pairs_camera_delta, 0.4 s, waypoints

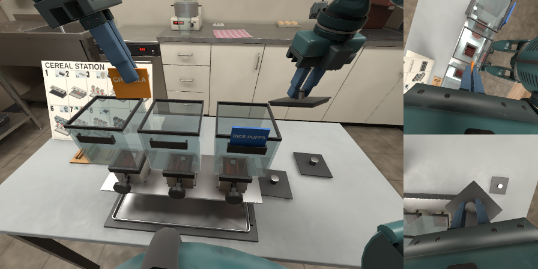R 224 -100 391, -2 62 78, 98 -12 13, 23. L -106 -92 249, 29 70 65, 11 65 -75, 3. Base. Camera 484, 0 -74 -67

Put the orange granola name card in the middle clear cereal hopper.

R: position x=+0 y=+0 z=+0 grip=-5 | L: position x=+55 y=+40 z=-18 rotation rx=+0.5 ry=+10.0 rz=+5.4 grip=-3
